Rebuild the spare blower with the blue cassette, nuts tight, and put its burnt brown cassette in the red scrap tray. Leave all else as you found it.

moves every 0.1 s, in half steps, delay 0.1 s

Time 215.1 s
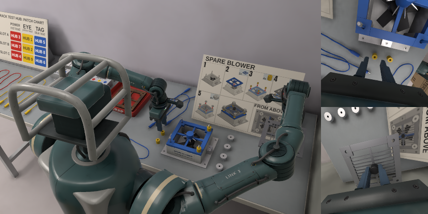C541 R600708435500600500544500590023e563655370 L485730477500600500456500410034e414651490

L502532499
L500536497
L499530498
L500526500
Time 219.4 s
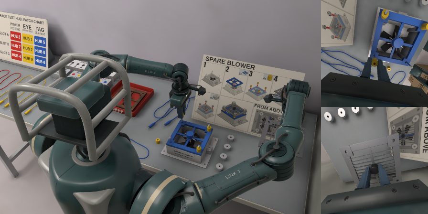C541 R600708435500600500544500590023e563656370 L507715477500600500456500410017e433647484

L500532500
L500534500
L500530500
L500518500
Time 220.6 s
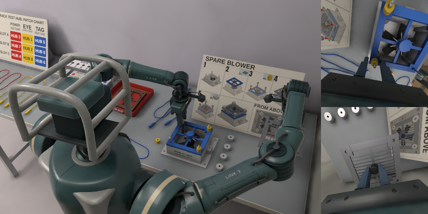C541 R600708435500600500544500590023e563656370 L507723477500600500455500410034e433650484

L493444497
L481428491
L460434482
L436460470e441462508
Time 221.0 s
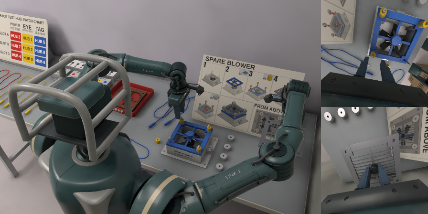C541 R600708435500600500544500590023e563656370 L503709475500600500455500410034e428643484

L421490466
L414512463
L425538468
L441564473
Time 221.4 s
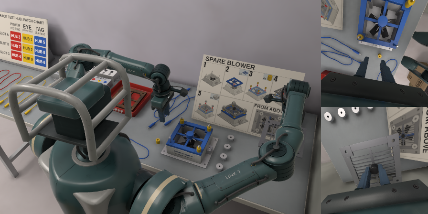C541 R600708435500600500544500590023e563656370 L485711468501600500455501410034e413641487

L460576482
L480576492
L493562497
L499540498e511512502
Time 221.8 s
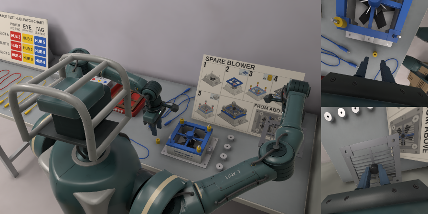C541 R600708435500600500544500590023e563656370 L480725465500600500456500410034e411646489

L499522498
L500508500
hold
hold
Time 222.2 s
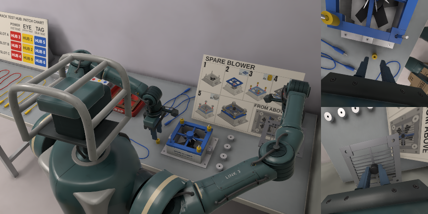C541 R600708435500600500544500590023e563656370 L480730465500600500456500410034e413648490

hold
L500516500
L499534498
L499538498
L500530500
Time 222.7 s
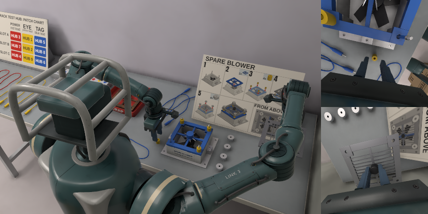C541 R600708435500600500544500590023e563656370 L480733465500600500456500410034e414650490

L500526500
L500522500
L500514500
hold
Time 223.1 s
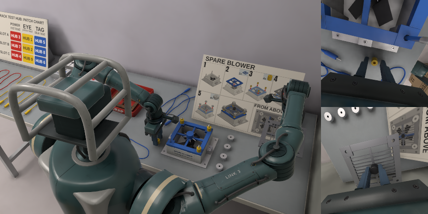C541 R600708435500600500544500590023e563656370 L480740465500600500456500410034e415654491

hold
L500498500500500500478
hold
L500500500
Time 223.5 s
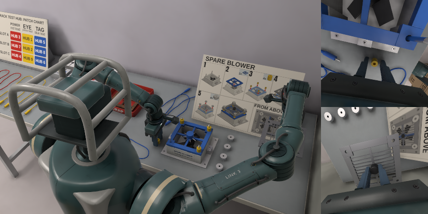C541 R600708435500600500544500590023e563656370 L480740465500600500456500410029e415654491

hold
hold
hold
L500500500500500500493
L500500500500500500504
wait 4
L500474500
L500446497
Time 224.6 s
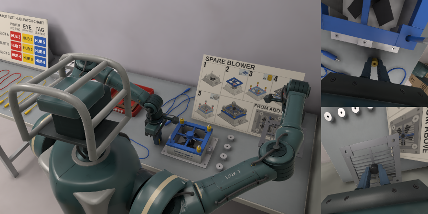C541 R600708435500600500544500590023e563656370 L480739465500600500456500410017e415653491

L504424492
L509412489e496452488
L519410479
L529412469
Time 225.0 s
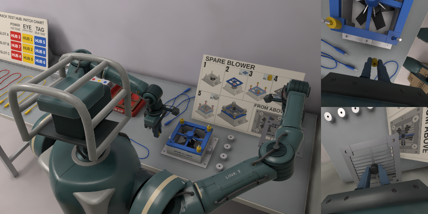C541 R600708435500600500544500590023e563655370 L481722463500600500456500410017e414643488

L538422460
L543434454
L542452452
L535474460
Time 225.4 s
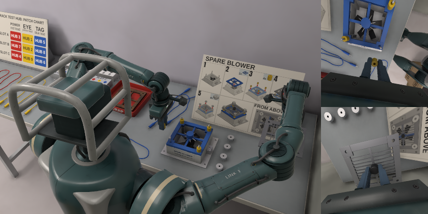C541 R600708435500600500544500590023e563655370 L490705454500600500456500410017e423636483

L521496478
L506512495
L501514502
hold
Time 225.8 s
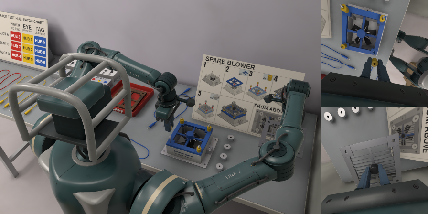C541 R600708435500600500544500590023e563655370 L494705450500600500456500410017e426636482

L499500498
hold
L500502500
L500522500
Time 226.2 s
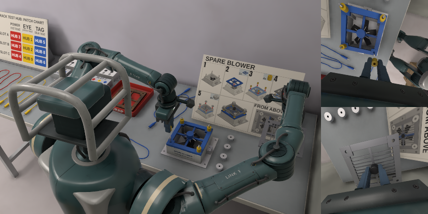C541 R600708435500600500544500590023e563655370 L494705450500600500456500410017e426637482

L500540500e507510503
L500540500
L500530500
L498524501
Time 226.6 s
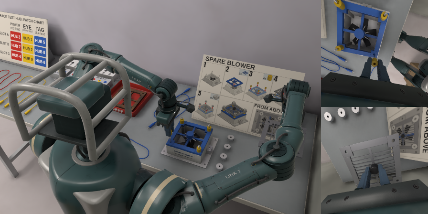C541 R600708435500600500544500590023e563655370 L494712450500600500456500410017e428638483

L500520500
L500524500
L500532500
L500534500
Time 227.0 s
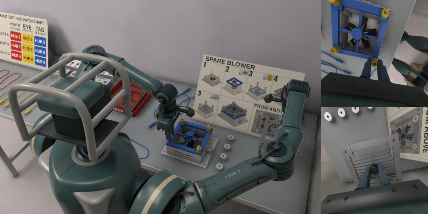C541 R600708435500600500544500590023e563655370 L494718450500600500456500410017e429642483

L500528500
L500516500
L500506500
hold
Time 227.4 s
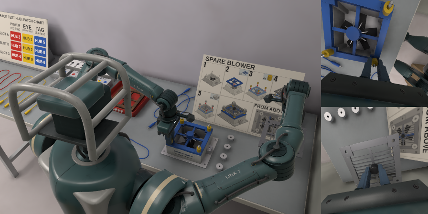C541 R600708435500600500544500590023e563655370 L494723450500600500456500410017e430644484

hold
L500500500500500500517
hold
hold
hold
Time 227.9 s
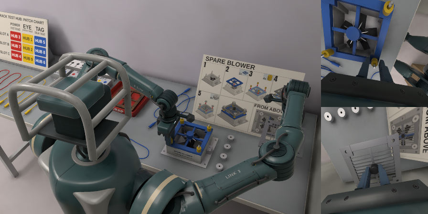C541 R600708435500600500544500590023e563655370 L494723450500600500456500410031e430644484

R485498503 L500488500500500500508
R460496509 L500464500
R433492516 L492440506
R414490520 L478424514
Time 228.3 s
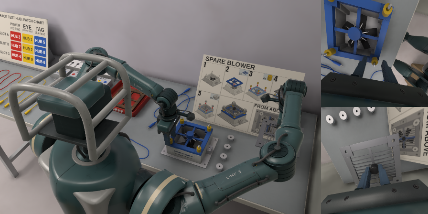C541 R594708437500600500544500590023e564654368 L494718450500600500456500410042e428641484

R404490524 L460426526
R403492523 L442442542e421474510
R401492524 L430458553
R401490524 L423466558
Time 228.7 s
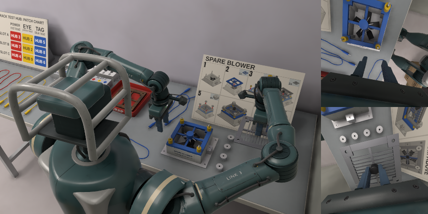C541 R573706442500600500544500590023e563652368 L484703458500600500456500410042e411636486

R403490523e488482521 L420470557
R403492523 L420472557
R403492523 L423472558
R405492522 L423472558e411512490
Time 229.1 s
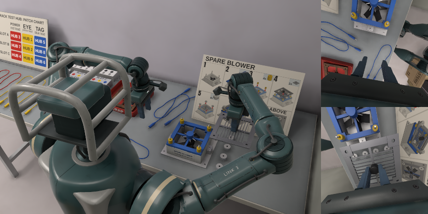C541 R554704447501600500544500590023e561650372 L468697469500600500456500410042e394638487

R403492523500500503500 L422472559
R403492523 L423470558
R403492523 L431474552
R403492523 L449482539
